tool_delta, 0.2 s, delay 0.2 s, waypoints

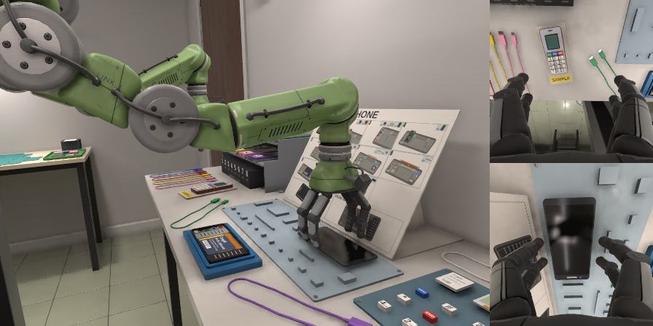R 163 267 589, 0 100 0, -93 0 -37, 84, tips 18 -50 147, 18 50 147, -18 50 147, -18 -49 147. L -145 130 997, 0 100 0, 36 0 -93, 126, tips 18 74 147, 18 -74 147, -18 -74 147, -18 74 147. Base. Camera 303, -1 19 98, 100 5 0

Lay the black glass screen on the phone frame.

R500500507500500500499t500500500i500500500m500500500r500500500 L500500500500500500500 B500500500
